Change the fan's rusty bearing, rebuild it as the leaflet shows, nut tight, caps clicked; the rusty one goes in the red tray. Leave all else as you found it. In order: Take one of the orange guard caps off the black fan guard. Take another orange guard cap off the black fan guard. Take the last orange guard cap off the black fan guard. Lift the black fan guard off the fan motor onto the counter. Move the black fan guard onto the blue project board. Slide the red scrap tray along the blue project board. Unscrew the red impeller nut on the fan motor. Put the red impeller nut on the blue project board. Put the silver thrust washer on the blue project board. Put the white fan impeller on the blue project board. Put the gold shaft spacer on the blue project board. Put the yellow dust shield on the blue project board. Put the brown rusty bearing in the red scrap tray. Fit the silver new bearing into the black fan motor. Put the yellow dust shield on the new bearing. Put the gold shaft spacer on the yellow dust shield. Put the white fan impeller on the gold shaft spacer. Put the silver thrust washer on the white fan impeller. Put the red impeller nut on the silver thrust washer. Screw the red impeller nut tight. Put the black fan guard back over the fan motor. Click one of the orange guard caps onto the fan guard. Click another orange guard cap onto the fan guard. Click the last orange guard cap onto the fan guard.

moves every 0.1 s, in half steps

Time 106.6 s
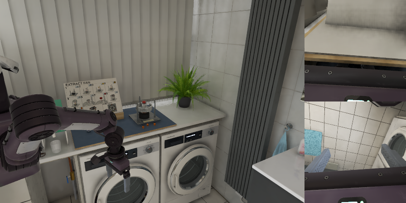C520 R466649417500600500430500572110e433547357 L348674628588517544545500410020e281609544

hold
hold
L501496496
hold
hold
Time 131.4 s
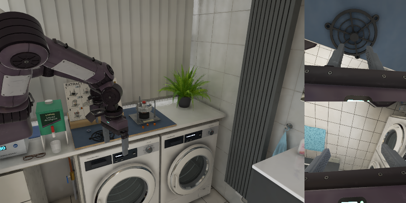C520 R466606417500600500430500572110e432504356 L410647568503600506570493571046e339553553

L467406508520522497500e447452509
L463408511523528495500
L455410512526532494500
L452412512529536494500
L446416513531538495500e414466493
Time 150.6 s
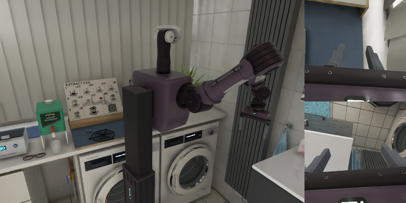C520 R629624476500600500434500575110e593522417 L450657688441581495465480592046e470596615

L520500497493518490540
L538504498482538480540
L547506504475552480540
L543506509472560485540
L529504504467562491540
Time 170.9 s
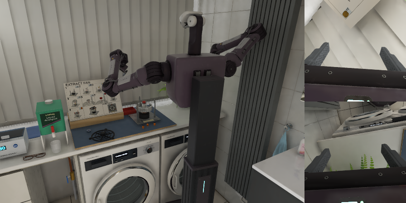C520 R619606629500600500407500464110e662504574 L435580661471555578419442511110e439582545

L689508556503530461500e512468555
L686510539498528462500e515462555
L681514521489526463500e516456553
L673520505483524466500e517454552
L660528489479522468500e520450548
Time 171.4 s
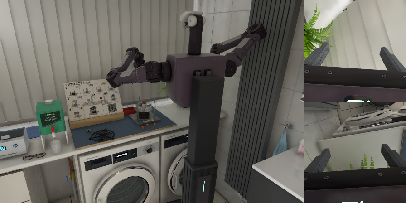C520 R620606629500600500407500464110e662504574 L486584671511563577409474534110e443571559

L643534474473518473500e519448543
L623538462469512478500e521444539
L601544454464506482500e522440535
L577548447462502488500e523438533
Re497504505 L554548445461496492500e525436527
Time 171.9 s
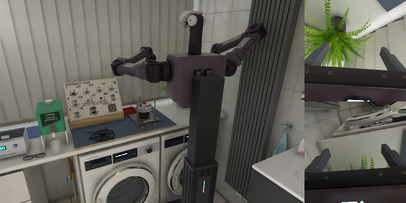C520 R620606629500600500407500464110e662504574 L517596662531579553411505545110e449555569

L531548446461490497500e527440524
L511542447463486501500e528440520
L494540447463482503500e527440514
L480534449465478507500e526440509
L468528455469474510500e525444506
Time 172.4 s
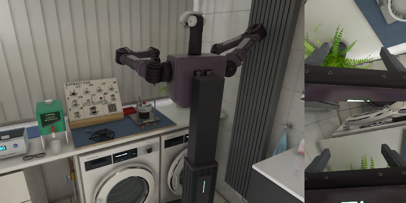C520 R620606629500600500407500464110e662504574 L520608648523594526405516526110e455538573

L460522459473472510500e525448503
L453514462476472510500e523454502
L454508465477472511500e523456499
L453504469482472512500e523462499
L455500473485476511500e520470500
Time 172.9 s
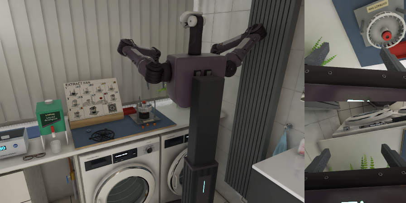C520 R620606629500600500407500464110e662504574 L508612639509599509401509495110e460525572

L460498477487478508500e518472498
L465496480490480507500e517476500
L470496484493484507500e514484500
L476496488495488507500e512488501
L485496490498492503500e509492501
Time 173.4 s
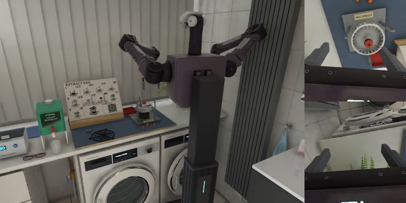C520 R620606629500600500407500464110e662504574 L499612634501600501403501478110e463519571

L493496493499496502500
hold
hold
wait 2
L497500498
L495502497
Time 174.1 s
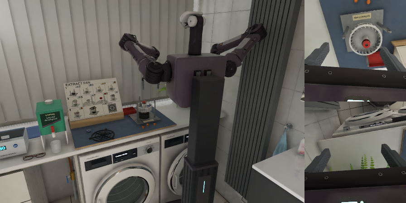C520 R620606629500600500407500464110e662504574 L498612634500600500403500476110e464518570

L495500497
hold
hold
L496506499500546500460
L492512501500590500460e505504506
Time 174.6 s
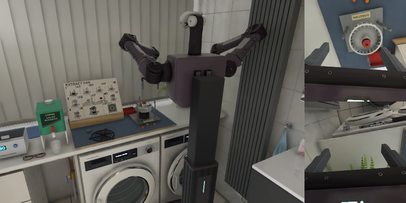C520 R620606629500600500407500464110e662504574 L497612634500600500400500490110e464518570

L489512502500604500460e505504506
L487512501500606500500e503508507
L489512502500606500460e499514509
L489514502500604500463e500512510
L490512503500604500500e500512507
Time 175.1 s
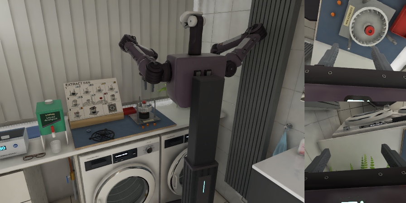C520 R620606629500600500407500464110e662504574 L495616636500600500438500579070e464520572

L490514503500606500500e497518508
L488516504500606500500e497518508
L484518506502606501500e499518509
L482522504500606500500e499518509
L485520504500606500500e500518510
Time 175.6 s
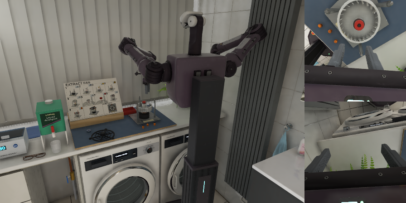C520 R620606629500600500407500464110e662504574 L491621638500600499535501594044e462524573

L485520504500606500500e499518509
L484520506501606498500e497520508
L484522506501606498500e497522508
L485522504502606501500e500522510
L488516504502606501500e501518508
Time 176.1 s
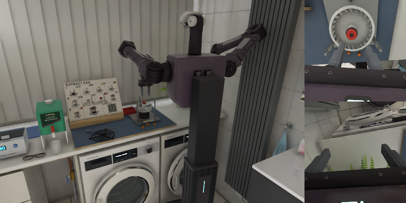C520 R620606629500600500407500464110e662504574 L488627640500600499596500529044e461529575

L492510501500606500500e503512507
L493508500500606500500e503510507
L493510500500606500500e501512506
L493510500500604500500e501514506
L493508500500606500500e504508505
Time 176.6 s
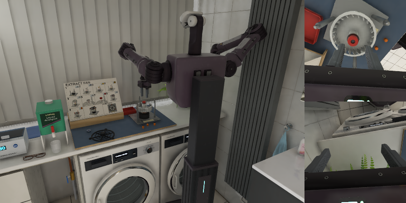C520 R620606628500600500407500464110e662504574 L485631641500600500568500427044e461532576

L492508501500606500500e504508505
L493508500500598500500e507504507
L496506499500560500500
L497500498500520500500
hold
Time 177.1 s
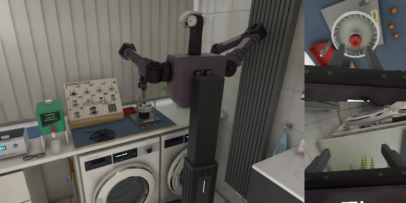C520 R620606629500600500407500464110e662504574 L484633642500600500507500400044e462532576

L501498496
hold
hold
L500524497501500498500
L501548496e495546511
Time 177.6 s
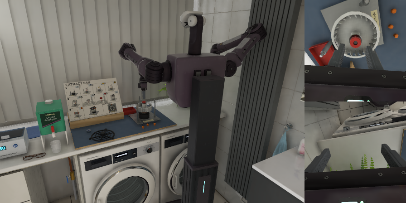C520 R620606628500600500407500464110e662504574 L484635642500600500507500400044e461533577

L498552496
L497540498
L498522496
hold
hold
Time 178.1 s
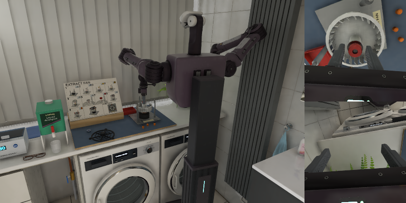C520 R620606629500600500407500464110e662504574 L484644641500600500507500400044e461540578

hold
hold
hold
L500498497500500500460
L500498497500500500460
L500498497500500500460
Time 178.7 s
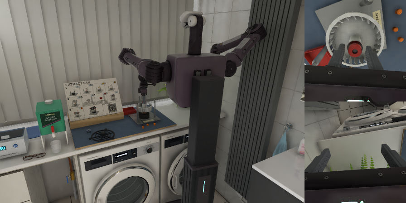C520 R620606629500600500407500464110e662504574 L484644641500600500507500400044e461540578

hold
hold
L498500496500500500463
hold
hold
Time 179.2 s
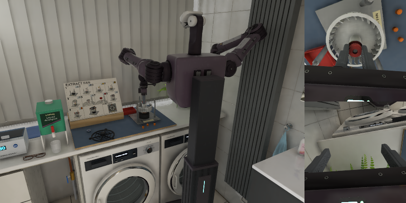C520 R620606629500600500407500464110e662504574 L484644641500600500507500400025e461540578

L498500496500474500500
L498500496500430500500
L498500496500398500500
L498500496500388500500
L499500494500388500500
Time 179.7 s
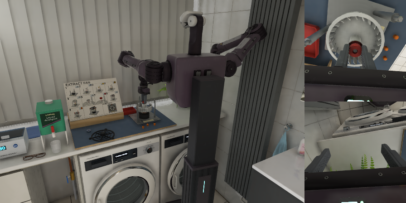C520 R620606629500600500407500464110e662504574 L484644641500600500559500419025e459545577

L499500494500390500500
L499500494500390500500e497522500
L499500494500388500500e503504502
L499500494500388500500e508496506
L499500494500390500500
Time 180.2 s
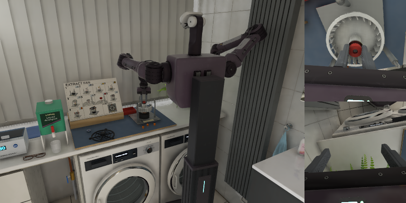C520 R620606629500600500407500464110e662504573 L484644642500600500597500524025e457548577

L499500494500390500500e507500505
L499500494500390500500
L499500494500390500500e507500505
L501500496501390498500e505496503
L501500496501390498500e503502502
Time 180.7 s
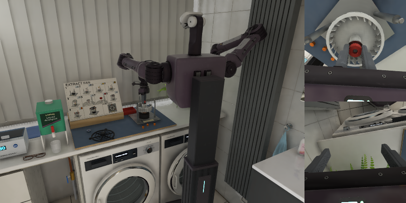C520 R620606629500600500407500464110e662505573 L484643641500600500527500596025e457548577

L501500496500390500500e500508503
L501500496500390500500e500508503
L501500496501390498500e505498503
L501500496500390500500e507500505
L501500496500390500500e507502505
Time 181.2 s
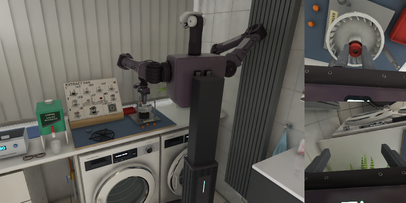C520 R620607628500600500407500464110e662504574 L484643641500600500429500571025e457548577

L500500497501390498500e503502502
L500500497500388500500e502502504
L500500497500390500500e505498503
L500500497501390498500e503500502
L500500497500414500500
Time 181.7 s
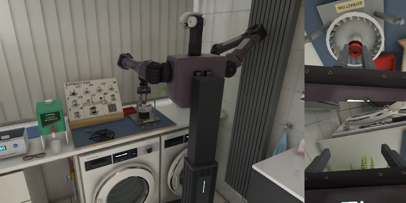C520 R620607628500600500407500464110e662505574 L484643641500600500401500483025e457548577

L498500496500458500500
hold
hold
L498500496500502500512
hold
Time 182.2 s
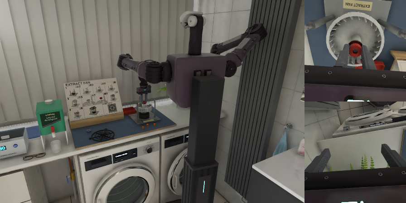C520 R620606629500600500407500464110e662504574 L484643641500600500410500456025e457549577

hold
hold
L500498497
hold
L500498497500506500500
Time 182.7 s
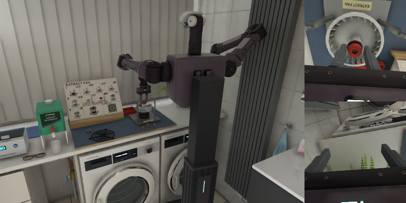C520 R620606629500600500407500464110e662504574 L484643641500600500410500456037e457549577

L500498497500546500500
L500498497501590498500
L501498498501606498500e513476506
L500498497502608501500
L500498497502610501500
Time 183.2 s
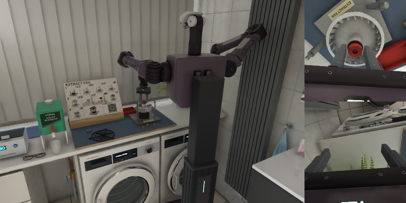C520 R620606629500600500407500464110e662504574 L484643641500600500405500531037e459544577

L498500496500612500500e515474506
L500498497500610500500
L500498497500610500500e510494507
L498498496502610501500e502506504
L498500496502608501500e502510504
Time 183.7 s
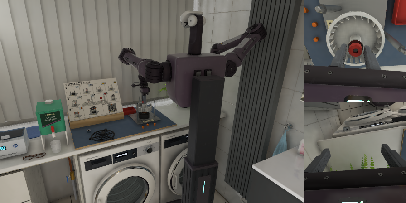C520 R620606629500600500407500464110e662504574 L484643641500600500481500598037e460540578

L498500496500608500500
L498498496500610500500e507500505
L500496497502610501500e502502501
L500498497500610500500e503502502
L500500497500610500500e505502503
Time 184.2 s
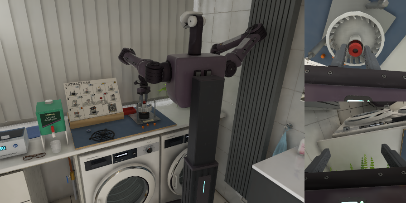C520 R620606628500600500407500464110e662504574 L484643641500600500576500565037e461540578

L500500497500610500500e504508505
L500498497500610500500e504506505
L497498498502610501500e503500502
L498500496502610501500e503502502
L498498496500610500500e505502503
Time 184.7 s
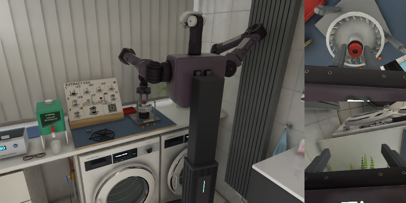C520 R620606629500600500407500464110e662504574 L484644641500600500594500466037e460540578

L500498497500610500500e503502502
L500498497500610500500e505506506
L500500497500610500500e505500503
L500500497500610500500e505502503
L500498497500610500500
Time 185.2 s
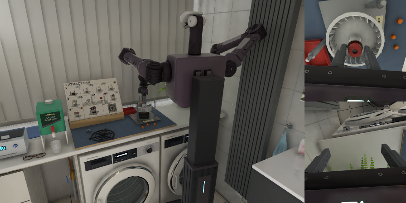C520 R620606629500600500407500464110e662504574 L484644641500600500516500401037e461540578

L500498497500602500500
L500498497500562500500
L500498497500520500500
hold
L498500496
L498500496500500500463
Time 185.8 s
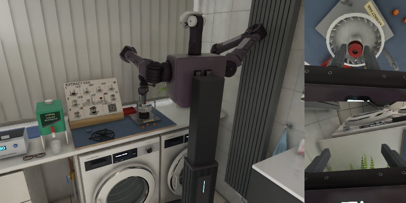C520 R620606629500600500407500464110e662504574 L484643641500600500468500405037e462537578

hold
hold
hold
hold
hold
L498498496500492500500
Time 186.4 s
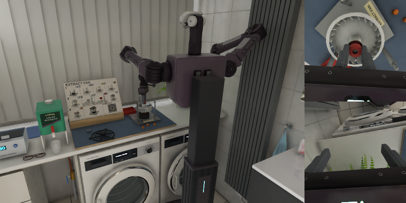C520 R620606629500600500407500464110e662504574 L484644641500600500468500405025e462537578

L498498496500452500500
L498498496500410500500
L498498496500394500500
L498498496501392498500
L498498496501390498500
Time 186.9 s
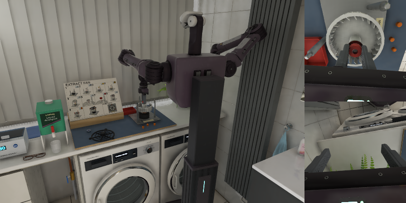C520 R620606629500600500407500464110e662504574 L484643641500600500543500410025e459543577

L498498496500390500500
L499498494500390500500
L499498494500390500500
L499498494500390500500e503506502
L499498494500390500500e507496505
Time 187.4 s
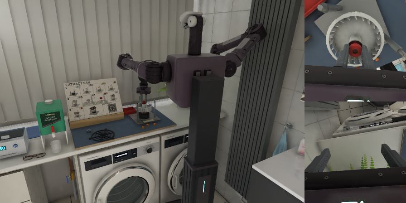C520 R620607629500600500407500464110e663505573 L484643642500600500600500493025e457548577

L499498494500390500500e507500505
L499498494500390500500e507500505
L499498494500390500500e502506504
L499498494500390500500e504504505
L499498494500390500500e507502505
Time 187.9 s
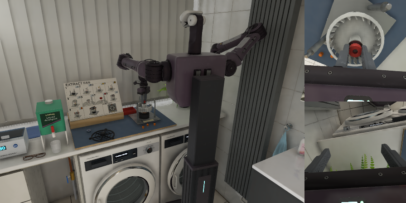C520 R620606629500600500407500464110e663503574 L484643641500600500555500584025e457548577

L499498494500390500500e507504505
L501498496500390500500e505502503
L501498496500390500500e507498505
L501498496501390498500e505498503
L501498496501390498500e503502502
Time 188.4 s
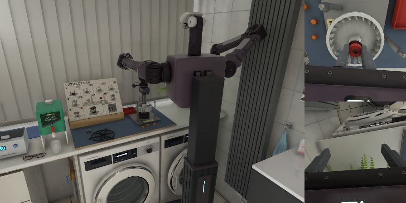C520 R620606629500600500407500464110e662504573 L484643641500600500463500593025e457548577

Re495496511 L501498496500390500500e505502503
L501498496500390500500e502508504
L500498497501390498500e505498503
L500498497501390498500
L498498496500392500500e503502502
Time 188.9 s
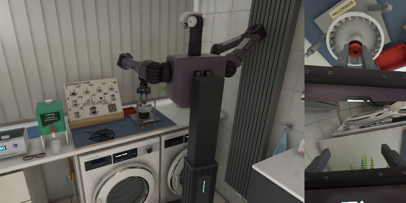C520 R620607628500600500407500464110e662505573 L484643641500600500400500503025e457549577

L498498496501398498500
L500498497501436498500
hold
hold
hold
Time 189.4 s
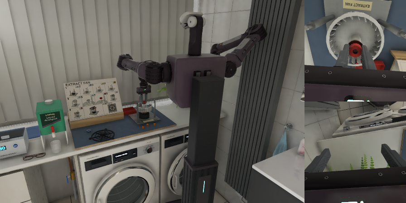C520 R620606629500600500407500464110e662505573 L484643641500600500410500456025e457550577

L498498496500500500512
hold
hold
hold
hold
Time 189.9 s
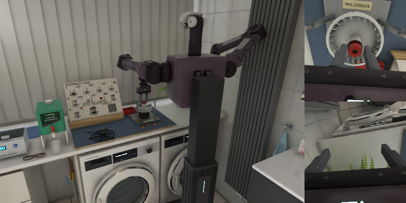C520 R620606629500600500407500464110e662505573 L484643641500600500410500456037e457550577

hold
L500500497500508500500
L501500498500546500500e508486506
L500498497501588498500
L501496496501606498500
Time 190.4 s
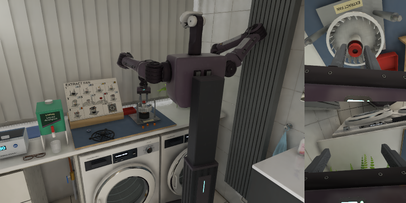C520 R620606629500600500407500464110e662504574 L484643641501600500400501500037e458547577

L501498496500610500500
L500498497502610501500e519476511
L500500497502610501500
L500498497500610500500
L500498497500610500500e513488506
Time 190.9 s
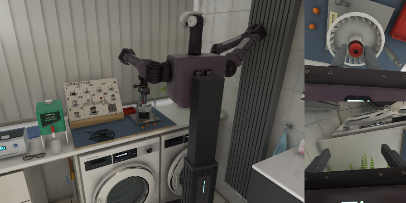C520 R620606629500600500407500464110e662504574 L484643641500600500451500587037e460540578

L498498499500610500500e505502503
L498498496502610501500
L498500496502610501500e505500503
L498498496500610500500e502508504
L500498497500610500500e502508504
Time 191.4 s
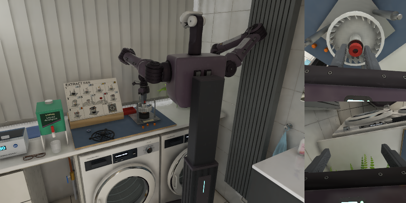C520 R620606629500600500407500464110e662504574 L484643641500600500552500586037e460540578

L500498497500610500500e505502503
L500500497500610500500e505502503
L498498496502610501500e503500502
L498498496502610501500e505500503
L498500496500610500500e505508506
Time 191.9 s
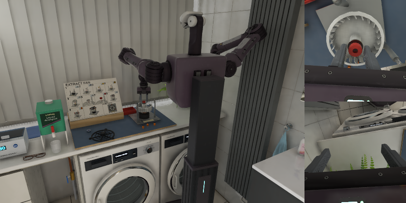C520 R620606629500600500407500464110e662504574 L484643641500600500600500497037e461539578

L500500497500610500500e504508505
L500498497500610500500e505500503
L500498497500610500500e503502502
L500498497500610500500e504508505
L498500496500608500500
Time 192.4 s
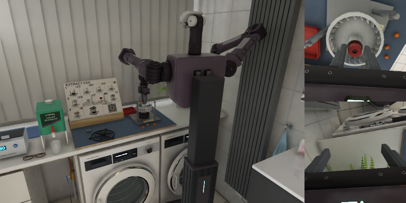C520 R620606629500600500407500464110e662504574 L484643641500600500546500411037e460540578

L498500496500608500500e505500503
L500498497500610500500
L500498497500602500500
L500498497500564500500
L500498497500522500500
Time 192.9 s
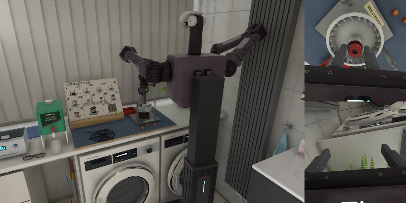C520 R620606629500600500407500464110e662504574 L484643641500600500468500405037e462537578

hold
hold
L498500496500498500463
hold
hold
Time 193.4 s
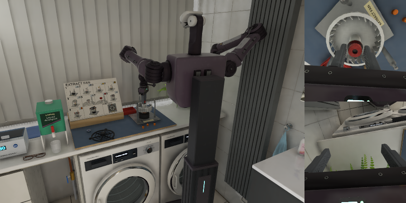C520 R620606629500600500407500464110e662504574 L484643641500600500468500405037e462537578

hold
hold
hold
L498498496500492500500
L500498497500454500500
